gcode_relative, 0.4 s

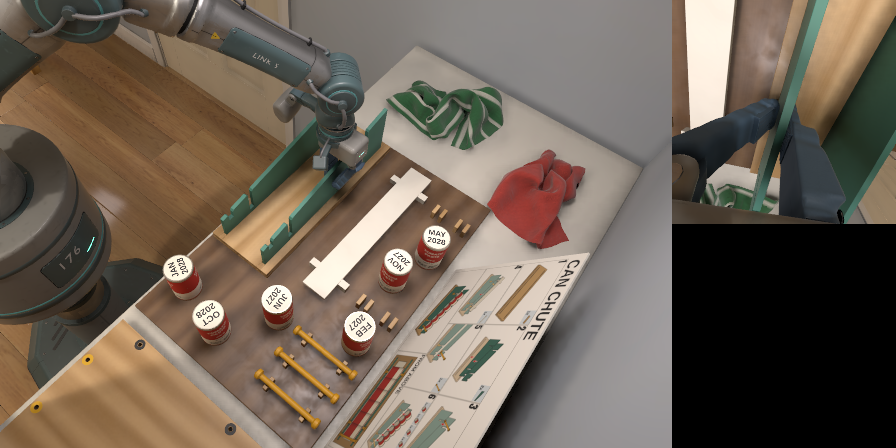R 624 285 77, 0 0 -100, -94 33 -1, 8. Base. Camera 786 -282 885, -13 50 -86, 94 33 5

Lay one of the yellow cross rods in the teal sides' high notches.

G91 G1 X-0.7 Y-0.1 Z1.1 A0.0 B0.0 C0.0 S20.3
